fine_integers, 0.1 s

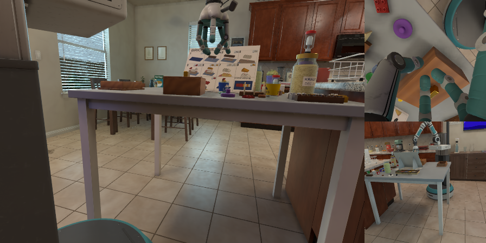R 473 -133 1005, 0 0 -100, -37 93 0, 20, tips 0 -18 146, 111 -36 131, 11 14 146, -11 14 146, -111 -36 131. Base. Camera -82 -591 888, 66 72 -21, 74 -67 3
47297,-13345,100497,5929,-30846,51,1967,0,-1777,14644,11130,-3602,13068,1074,1427,14617,-1074,1429,14618,-11132,-3602,13067,0,0,0

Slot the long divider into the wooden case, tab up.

47389,-13438,100432,5926,-30842,42,2000,0,-1768,14644,11302,-3608,12890,1100,1449,14633,-1102,1449,14633,-11304,-3608,12889,1355,-3041,-214
